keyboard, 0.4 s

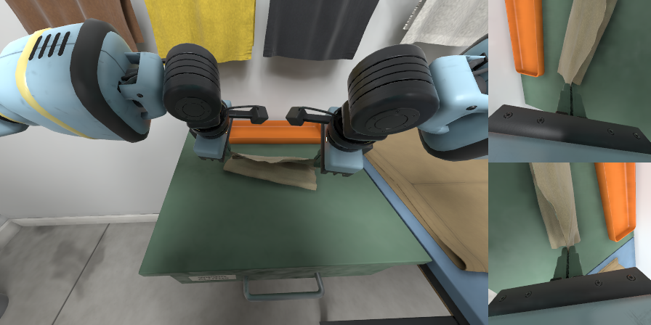R 174 263 267, 8 91 41, 16 -42 89, 2. L -46 265 309, 9 89 44, -17 45 -88, 2. Base. Head 0 45. Camera 1152, 0 71 71, 100 0 0

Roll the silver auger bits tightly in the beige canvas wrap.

R> a2 f14 s16 i3 e1 x1 L> a3 f11 s12 i1 e1 l1 x1
